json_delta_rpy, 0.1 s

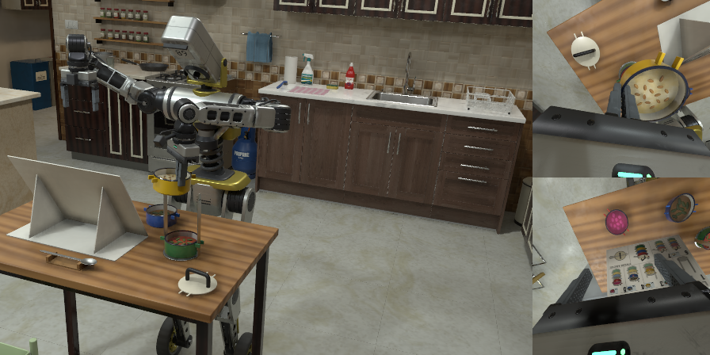R 300 -356 402, 0 0 -100, 0 100 0, 110. L 519 142 276, 0 -8 -100, -60 -80 6, 4. Base. Camera 1790 800 786, -90 -28 -32, -32 95 6

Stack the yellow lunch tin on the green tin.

{"left": {"position": {"x": -3.6, "y": -5.2, "z": 1.7}, "rotation": {"roll": 0.0, "pitch": -0.8, "yaw": -7.3}, "grip": 0.00}}
